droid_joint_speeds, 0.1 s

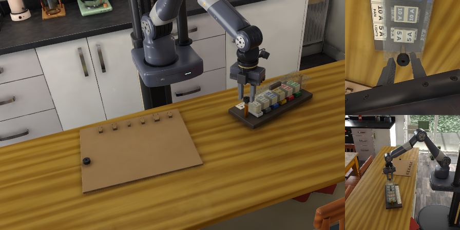R joints -19 47 70 0 63 -107, 566 176 109, 0 0 -100, 81 59 0, 32. Torso joints 548. Base. Camera 1523 -341 823, -79 20 -58, 30 95 -9

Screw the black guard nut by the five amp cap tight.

[0.00, 0.00, 0.00, 0.03, 0.00, -2.05, 0.71, 0.000, 0.000, 0.000, 0.00]
